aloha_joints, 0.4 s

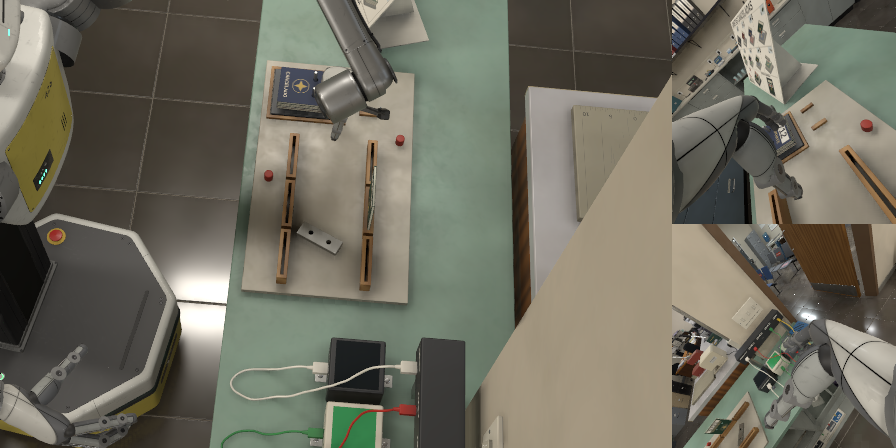R joints -8 59 65 125 -88 88 -92, 388 -430 373, 53 76 -37, 73 -64 -26, 104, tips 9 -10 133, 25 112 135, 7 113 135, -11 113 131. L joints 104 52 -118 88 -85 90 -34, 596 301 105, -3 0 -100, 15 -99 -1, 96, tips 9 5 133, 26 -107 135, 7 -107 135, -11 -43 71. Torso joints 705. Base. Camera 719 -833 1799, -4 46 -89, 97 22 7
[1.818, 0.913, -2.064, 1.531, -1.486, 1.569, -0.596, 0.93, 0.009, 0.005, 0.133, 0.026, -0.107, 0.135, 0.007, -0.107, 0.135, -0.011, -0.043, 0.071, -0.135, 1.033, 1.134, 2.185, -1.530, 1.540, -1.608, 1.00, 0.009, -0.010, 0.133, 0.025, 0.112, 0.135, 0.007, 0.113, 0.135, -0.011, 0.113, 0.131, 0.705, 0.000, 0.000, 0.000]

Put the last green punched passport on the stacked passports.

[1.890, 0.818, -2.070, 1.631, -1.600, 1.499, -0.249, 0.93, 0.009, 0.005, 0.133, 0.026, -0.107, 0.135, 0.007, -0.108, 0.136, -0.011, -0.043, 0.071, -0.134, 1.035, 1.134, 2.185, -1.530, 1.540, -1.606, 1.00, 0.009, -0.010, 0.133, 0.025, 0.112, 0.135, 0.007, 0.113, 0.135, -0.011, 0.113, 0.131, 0.704, 0.000, 0.000, 0.000]
